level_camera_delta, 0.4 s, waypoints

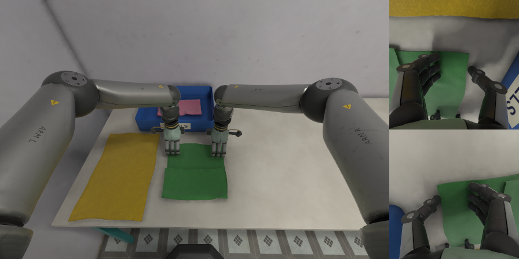R 109 646 452, -1 100 -6, -3 -6 -100, 54, tips 0 -36 145, 23 36 147, 0 36 146, -23 36 147. L -99 646 463, 0 100 -6, 3 6 100, 55, tips 0 37 145, 23 -36 147, 0 -36 147, -23 -35 147. Base. Head 0 48. Camera 666, 0 75 67, 100 0 0

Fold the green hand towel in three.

R500502495500500500474t500517497i500489499m500490499r500490499 L499502495500500500476t500484497i500509499m500509499r500509499 B500500500
